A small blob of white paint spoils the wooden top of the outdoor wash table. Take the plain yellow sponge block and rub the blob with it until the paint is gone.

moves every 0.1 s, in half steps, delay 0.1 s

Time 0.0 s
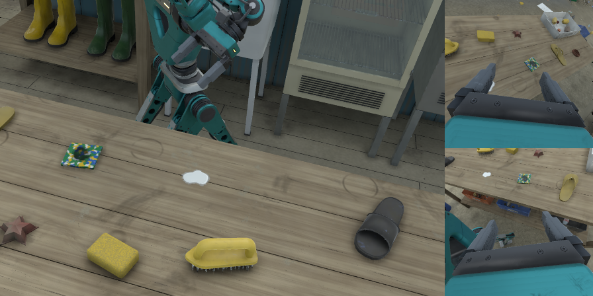C542 R409660587518565426403498475094e367675670 L490658488433558453435485574094e464602546

hold
L499496482500494500500
L495492454502486498500
L490490425501476496500
L486486405501468496500
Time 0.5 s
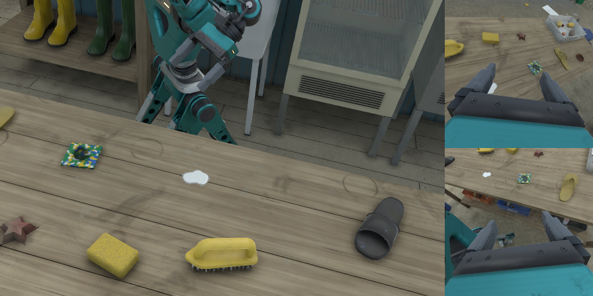C542 R409660587518565426403498475094e367675670 L488657478440559446427486567094e460606544

L484486395501464496500
L483490391501462496500
L477496392499462496500
L474504395499464496500e463546479
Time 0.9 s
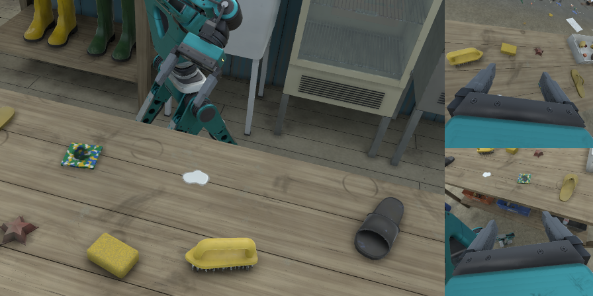C542 R409660587517565426403497475094e367675670 L484655455459562433411488544094e450616539

L468512398501464496500
L463522401501462496500
L456532409499462496500
L452540418499462496500
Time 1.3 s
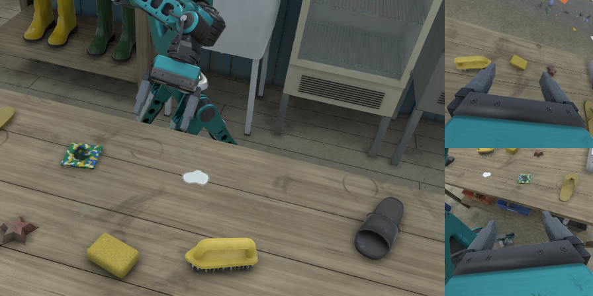C542 R409660587517565426403497475094e367675670 L476659433480564425402491518094e443629533

L449548426501462496500
L447556435501462496500
L445566445501462496500
L445574456501464494500
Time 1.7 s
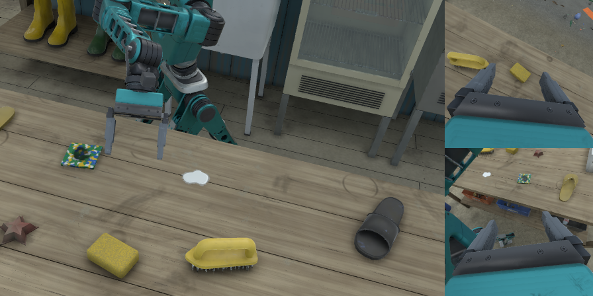C542 R409660587517565426403497475094e367675670 L464672419505565424401494489094e436646529

L447580469499464494500
L450584481499462496500
L451586489502462498500
L454588495502464498500
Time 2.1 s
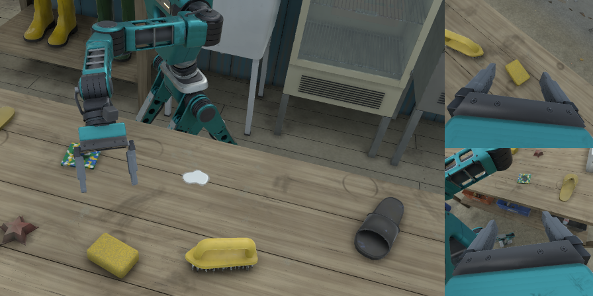C542 R409660587517565426403497475094e367675670 L452690413528565430408498461094e435666525

L461578499500468498500
L470562504500474498500
L484538503500484500500
L494514501
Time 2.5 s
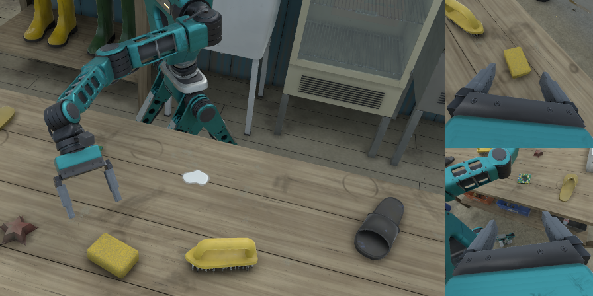C542 R409660587518565426403498475094e367675670 L446704414543564437417500444094e439676520

hold
hold
L501502496
L513510481500502500500
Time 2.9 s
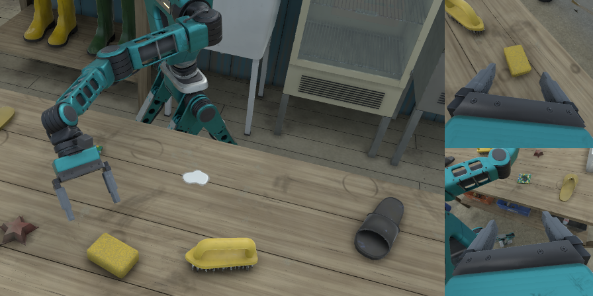C542 R409660587518565426403498475094e367675670 L446705413543565437417500444094e439676520

L525522463
L536534444500502500500
L539544438500504500500
L530550456
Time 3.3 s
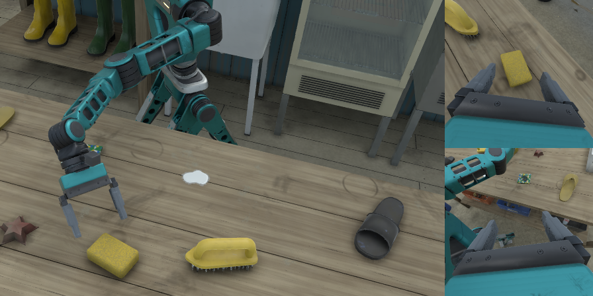C542 R409660587518565426403498475094e367675670 L453712403542565436416500446094e450677509

L514550479
L502546491
L502538498
L500522500
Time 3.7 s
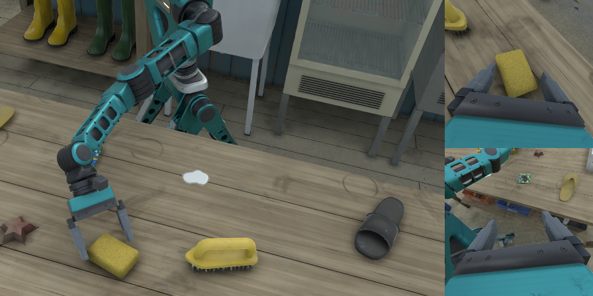C542 R409660587518565426403498475094e367675670 L455722400541564436416500446094e456681505

hold
hold
L500500500500500500460
L500500500500500500460
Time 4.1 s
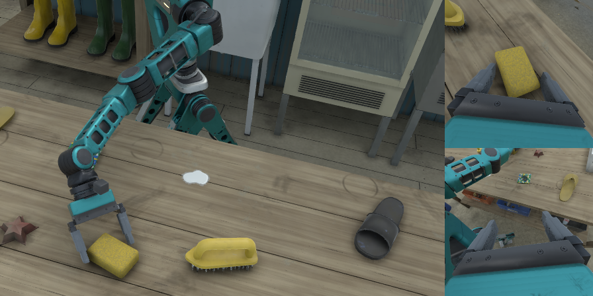C542 R409660587518565426403498475094e367675670 L455723400541565436416500446094e456681504

L500500500500500500460
L500500500500500500460
L500500500500500500463
hold
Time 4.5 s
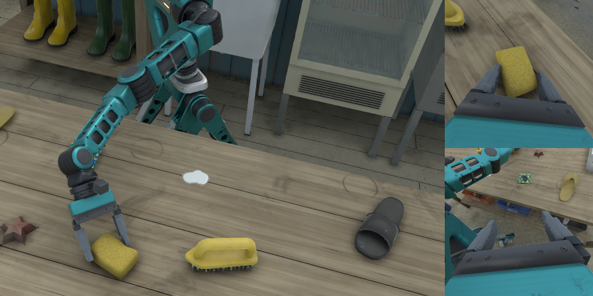C542 R409660587518565426403498475094e367675670 L455723400541564436416500446066e456682504

hold
hold
hold
hold
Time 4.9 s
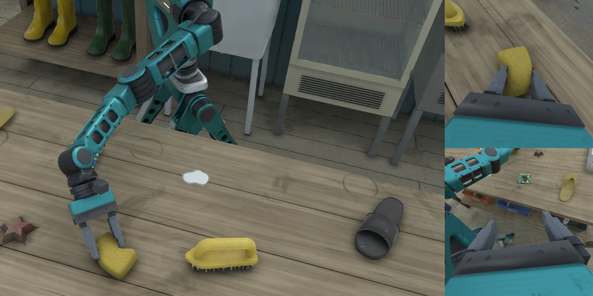C542 R409660587518565426403498475094e367675670 L455723400541564436416500446048e456681505

hold
hold
L505476507500502500500
L511452514500504500500
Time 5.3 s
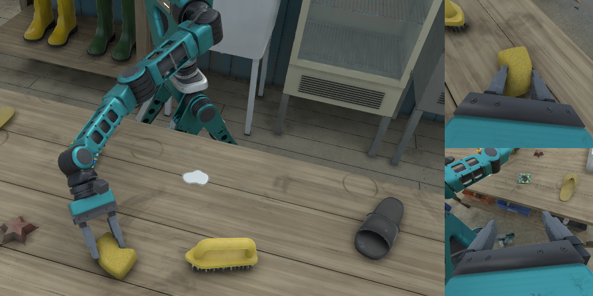C542 R409660587517565426403498475094e367675670 L456721400541564435415500447047e454681506

L515454528500508502500
L523468536502512500500
L528474541502514500500
L534482549502520500500
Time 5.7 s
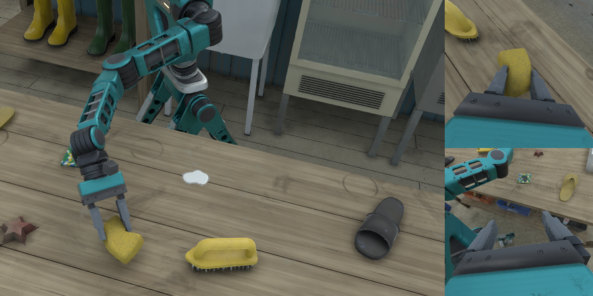C542 R409660587518565426403498475094e367675670 L460712408535565433411500454047e441678518

L542492559502528500500
L548500568502530498500e462458554
L551502574502532498500e472480546
L553502575502534498500e482500534
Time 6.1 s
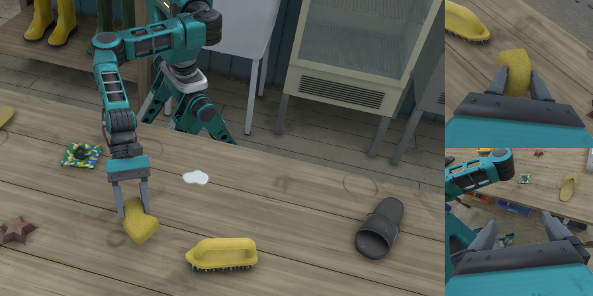C542 R409660587518565426403497475094e367675670 L469712422518566427403500476047e432671531

L554504577504534497500e490512522
L552502578502536500500e496508511
L552504580502536500500e500506500
L552508582502536500500e509512484
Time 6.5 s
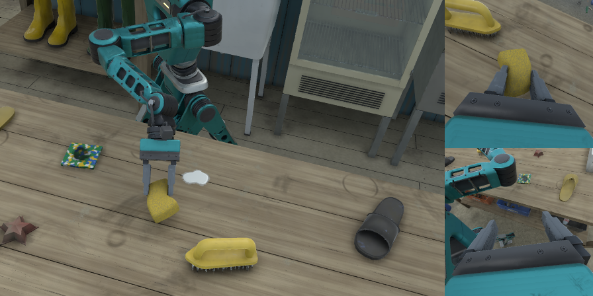C542 R409659587518565426403497475094e367675670 L481712440499567426400501502047e431673534

L553510584504536499500e518516468
L555510583504538499500
L555512585504538499500
L552514582502534502500e547500428
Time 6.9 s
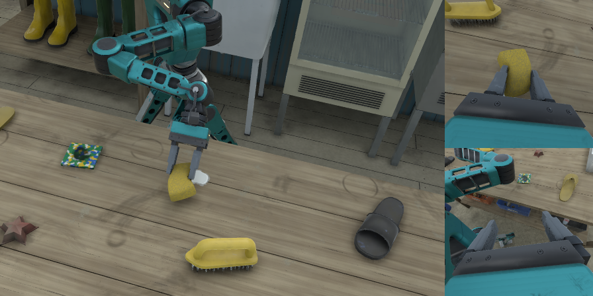C542 R409660587518565426403498475094e367675670 L493715459479568430405501530047e436678525

L547524574502530502500e558468420
L538536560502526502500e555464426
L520544531e542476453
L506540509e523488479
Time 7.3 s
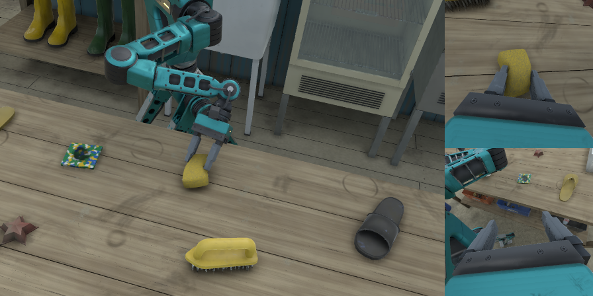C542 R409659587518565426403497475094e367675670 L501722471467568435411500546047e446671511

L500524502502502500500e505496493
Le502498498
hold
hold
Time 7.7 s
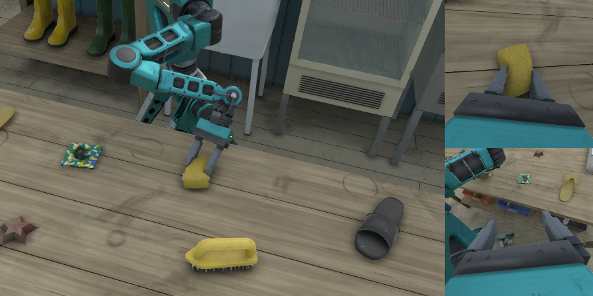C542 R409660587518565426403497475094e367675670 L501724471466568435411500546047e447670510

hold
hold
hold
hold
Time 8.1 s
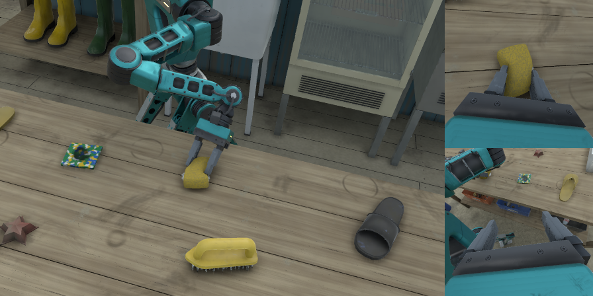C542 R409660587518565426403498475094e367675670 L501724471466568435411500546047e447671510

L506502499e509494492
L510502498e510486488
L506502501e510482490
L501502506e503480495
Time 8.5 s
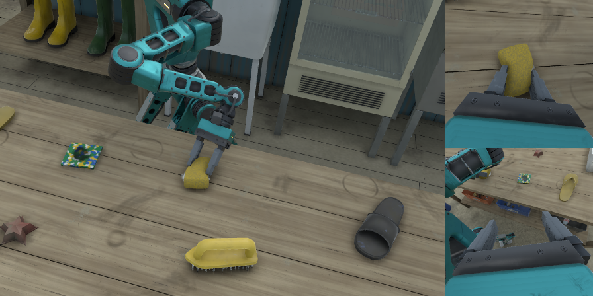C542 R409660587517565426403498475094e367675670 L502724472466568435411500547047e449668508

L491502506e495482505
L482502501e488472510
L481502496e492470510
L486502490e493480507
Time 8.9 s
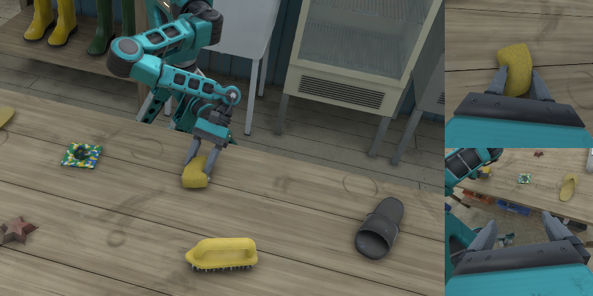C542 R409660587518565426403497475094e367675670 L499724472466568435411500546047e448662510

L502502487e507490495
L520500488
L532500496e530496474
L534502506e537482470
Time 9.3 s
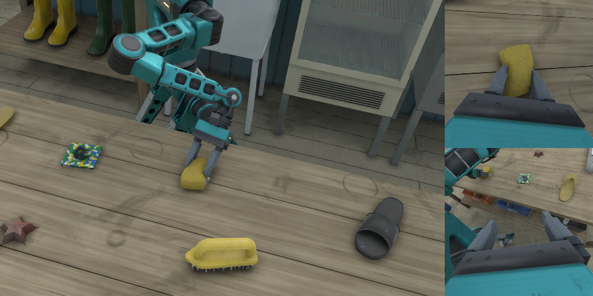C542 R409660587517565426403497475094e367675670 L502725470466568435411500546047e452661507

L517502515e523486483
L496502519e498494502
L472502514e472492522
L456500502e462482534
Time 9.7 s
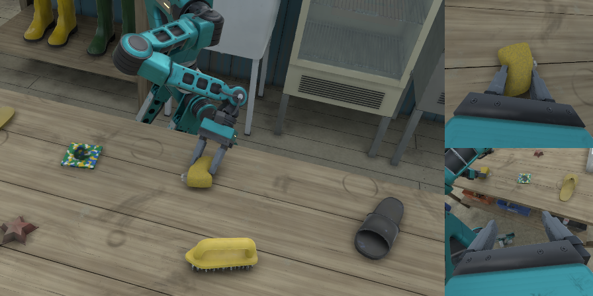C542 R409660587517565426403498475094e367675669 L501725473466568435411500546047e452658506

L459500489
L476502480
L508502478
L537500481
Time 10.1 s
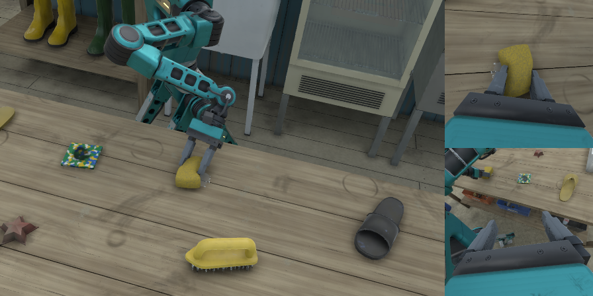C542 R409660587518565426403498475094e367675669 L497725470466568435411500546047e449656510

L552502496
L553502512
L527500523e525506481
L491500528e500476502
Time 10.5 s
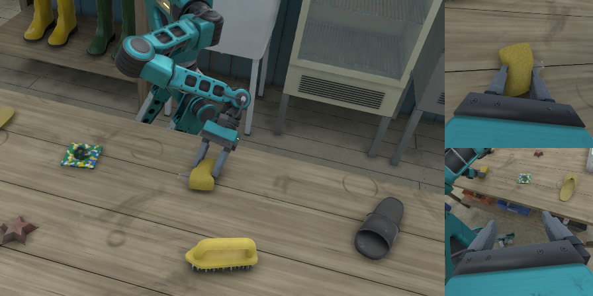C542 R409660587517565426403497475094e367675670 L506725472466568435411500546047e457659503

L455502519e474450525
L432502505e452454546
L440500485
L468500470
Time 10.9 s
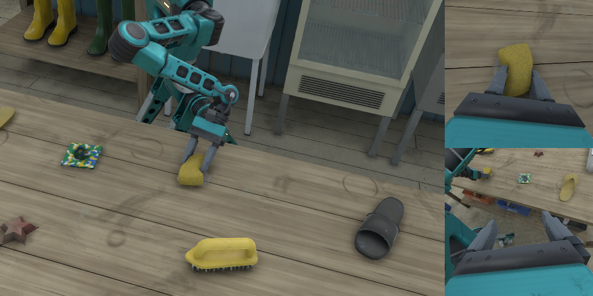C542 R409660587518565426403498475094e367675670 L495725473467568435411500546047e449651510

L520502466
L568500473
L590500483
L580500491e566520451
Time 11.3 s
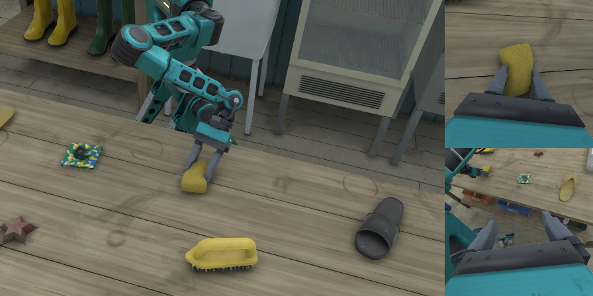C542 R409660587518565426403497475094e367675670 L506725467466569436411500547047e458655503

L507500495e507496497
L430502495e443476544
L391500496
L404500498
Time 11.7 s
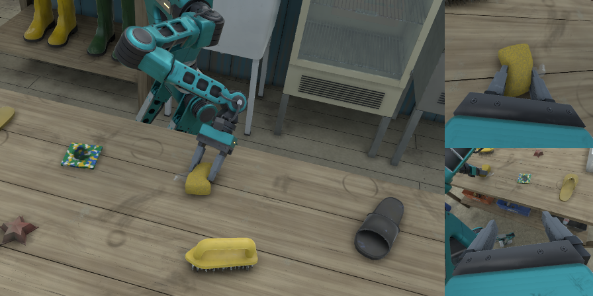C542 R409660587518565426403498475094e367675669 L497725466466568435411500546047e451651509

L483502505
L568502513e551518449
L607502516e585528425
L595500518
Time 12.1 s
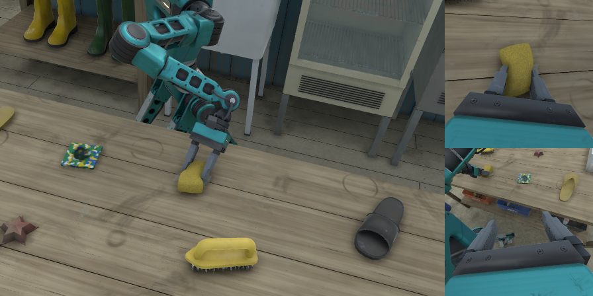C542 R409660587518565426403497475094e367675670 L505725468466568435411500546047e457654503

L517500523
L431500523
L393500525
L405500524
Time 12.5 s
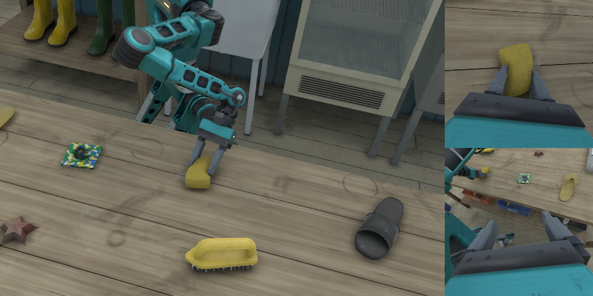C542 R409660587518565426403498475094e367675670 L496725473466568435411500546047e450652509

L485500517e487494515
L567502510e556520442
L607502506
L596500504e595522431
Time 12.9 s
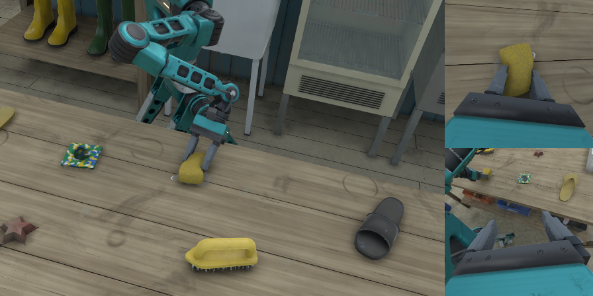C542 R409659587517565426403497475094e367675670 L504725476466568435411500546047e457655503

L515500495e530476486
L432500485e449452544
L393500482e413454576
L407500481e428466571
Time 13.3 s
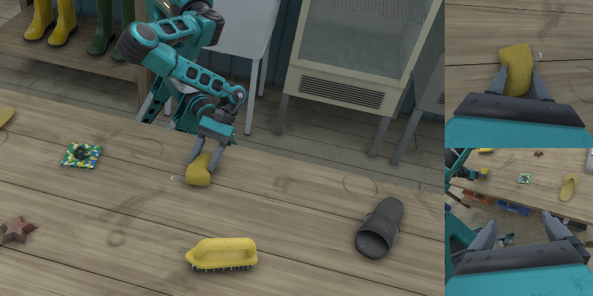C542 R409660587518565426403498475094e367675669 L496725474466568435411500546047e453648509

L486500480e492494510
L567502479e553522447
L606502478e584534427
L600498481
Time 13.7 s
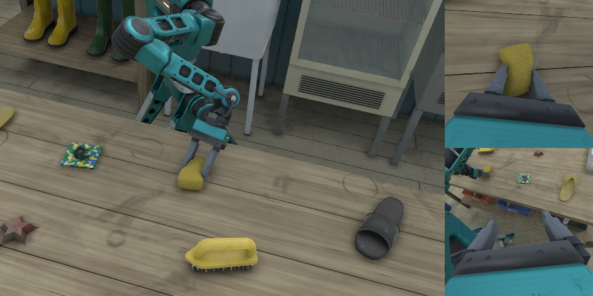C542 R409660587518565426403497475094e367675670 L504725469466568435411500546047e459650503

L546482487
L488464490
L441458489
L418464485
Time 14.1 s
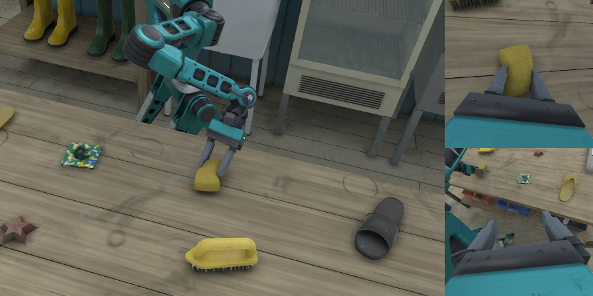C542 R409660587518565426403498475094e367675670 L505718466466569436411500546047e458648505

L407480483
L403494484e431478576
L403498484e441482576
L403500482e448488577
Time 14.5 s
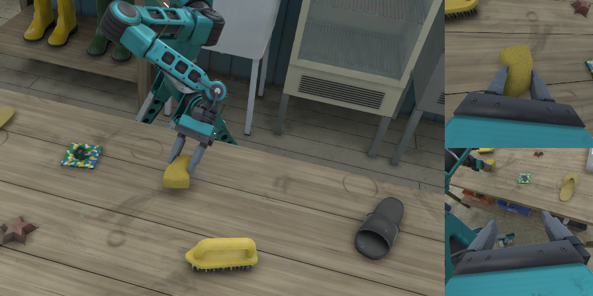C542 R409660587517565426403497475094e367675670 L484716463466569435411500546047e442642522

L403506484e457498571
L410510485e465500562
L428516487
L451520491
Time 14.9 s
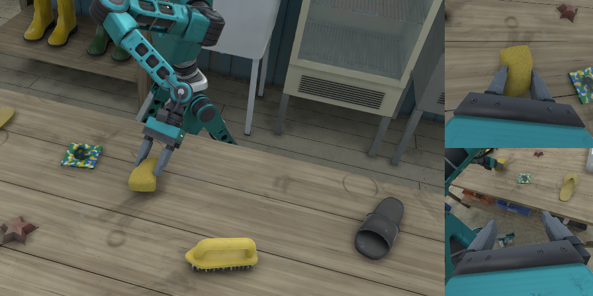C542 R409660587518565426403498475094e367675670 L464718459466569435411500546047e434643535

L477514496
L494506499
hold
hold
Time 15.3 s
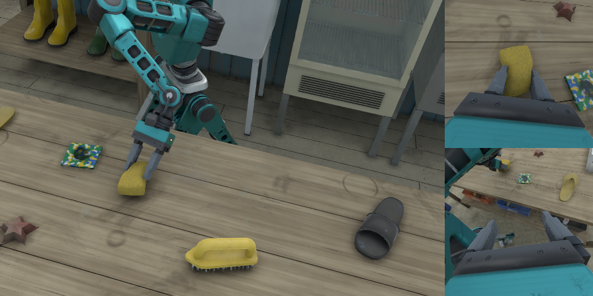C542 R409660587518565426403497475094e367675670 L461720459466569435411500546047e433644537

L500514500
L500526500500500500540
L502520500500500500540
L502508500500500500540
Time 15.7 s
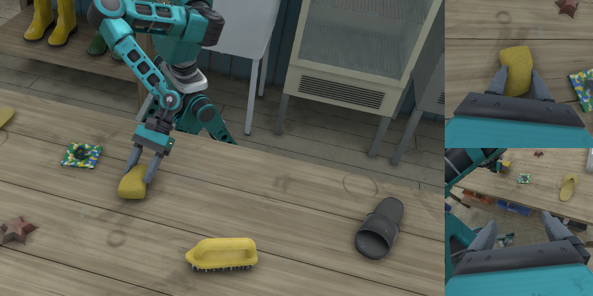C542 R409660587518565426403498475094e367675670 L461724458466569435411500546054e432648535

L500502500500500500540
hold
hold
hold
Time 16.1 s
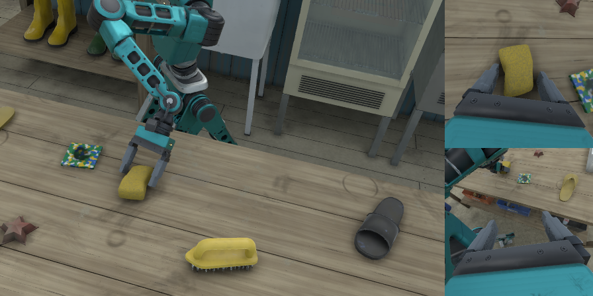C542 R409660587518565426403498475094e367675670 L461724458466569435411500546090e432648535

hold
L500496502
L503480504e503480506
L503458506e507462513
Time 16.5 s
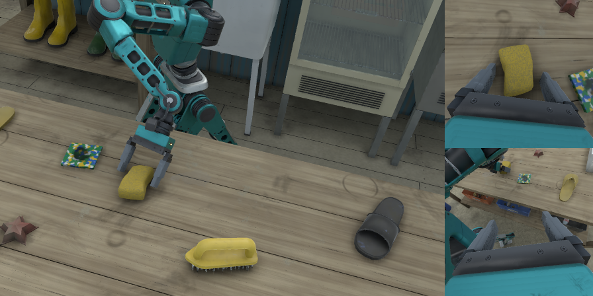C542 R409660587518565426403498475094e367675670 L462722459466568435411500546094e433646536

L507438513e509448525
L510426520e511442535
L514424528e512442540
L516428530e512446542
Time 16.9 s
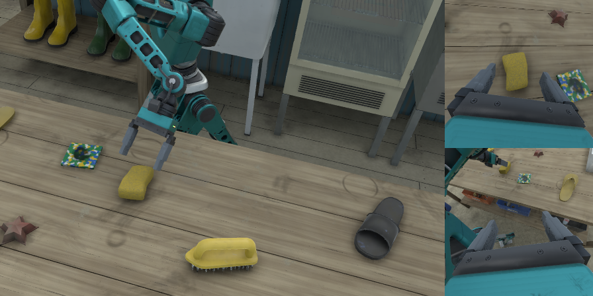C542 R409660587518565426403498475094e367675669 L464707463466568435411500546094e435634543

L513444526e511458535
L510462519
L504482509
hold
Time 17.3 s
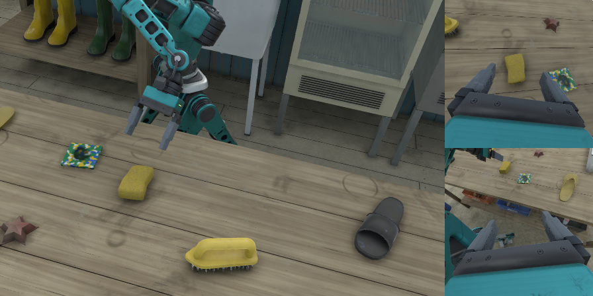C542 R409660587518565426403498475094e367675670 L466698468466569435411500546094e437627549

L500500498
hold
L500500500
hold
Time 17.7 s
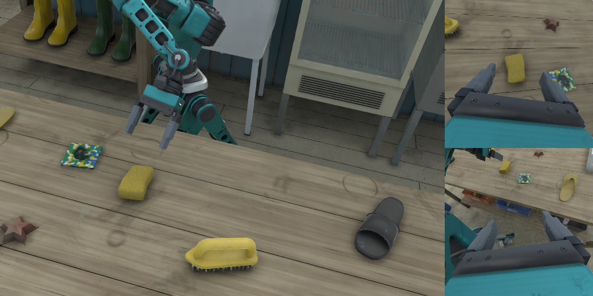C542 R409660587518565426403498475094e367675670 L466697467466569435411500546094e437627549

hold
hold
hold
hold
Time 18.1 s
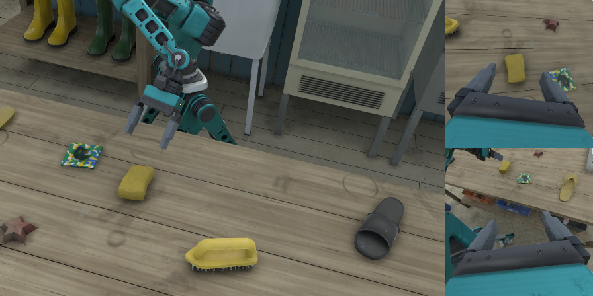C542 R409660587518565426403498475094e367675670 L466698467466569435411500546094e437627549

hold
hold
hold
hold
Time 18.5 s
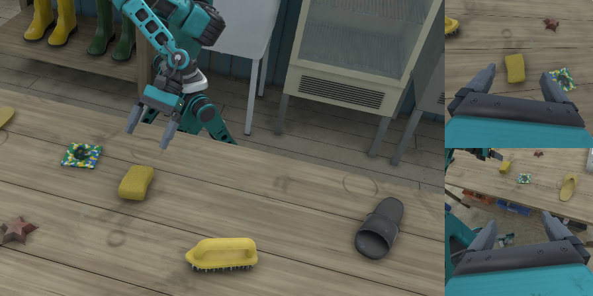C542 R409660587518565426403498475094e367675670 L466698467466569435411500546094e437628549

hold
hold
hold
hold
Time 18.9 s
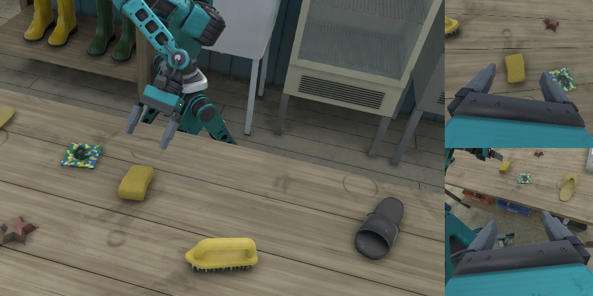C542 R409660587518565426403498475094e367675670 L466698467466569435411500546094e437628549

done
